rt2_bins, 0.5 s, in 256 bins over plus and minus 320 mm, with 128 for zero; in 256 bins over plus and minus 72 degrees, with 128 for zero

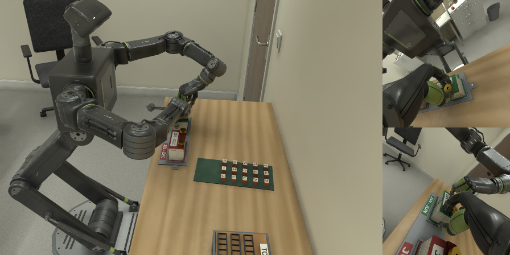R 372 25 76, 0 29 -96, 1 96 29, 34, tips 15 22 125, 24 71 125, 7 71 125, -10 41 65, -21 39 60. L 402 137 91, -8 -1 -100, 98 19 -8, 18, tips 16 -29 124, 25 -62 125, 6 -62 125, -10 -43 56, -22 -42 51. Base. Camera 469 -1238 880, -2 84 -55, 100 5 3

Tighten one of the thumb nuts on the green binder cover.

0 128 128 128 128 128 128 169 128 128 128 128 128 128 128 128 128 128 128 128 128 128 128 128 128 129 128 128 207 164 128 131 128 128 124 128 128 125 128 128 129 131 128 129 130 128 128 128
